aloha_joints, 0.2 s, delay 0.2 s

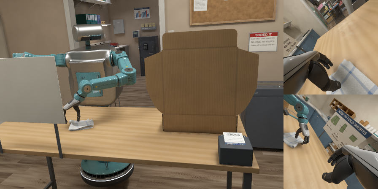R joints 115 65 -94 124 73 -55 39, 509 -203 223, 15 8 -99, 87 45 17, 36, tips 15 22 124, 21 72 125, 4 72 125. L joints 81 33 -80 85 85 -52 -17, 568 84 42, 0 0 -100, -45 89 0, 54, tips 15 -13 125, 21 -82 126, 4 -82 125. Torso joints 257. Base. Camera 1729 841 536, -93 -26 -27, -25 97 -7
[1.418, 0.577, -1.402, 1.476, 1.477, -0.907, -0.289, 0.56, 0.015, -0.013, 0.125, 0.021, -0.082, 0.126, 0.004, -0.082, 0.125, 2.001, 1.141, -1.647, 2.166, 1.274, -0.961, 0.685, 0.37, 0.015, 0.022, 0.124, 0.021, 0.072, 0.125, 0.004, 0.072, 0.125, 0.257, 0.000, 0.000, 0.000]

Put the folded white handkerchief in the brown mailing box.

[1.411, 0.576, -1.403, 1.473, 1.475, -0.902, -0.292, 0.60, 0.015, -0.011, 0.125, 0.021, -0.083, 0.126, 0.004, -0.083, 0.125, 2.001, 1.141, -1.647, 2.166, 1.274, -0.961, 0.685, 0.37, 0.015, 0.022, 0.124, 0.021, 0.072, 0.125, 0.004, 0.072, 0.125, 0.257, 0.000, 0.000, 0.000]
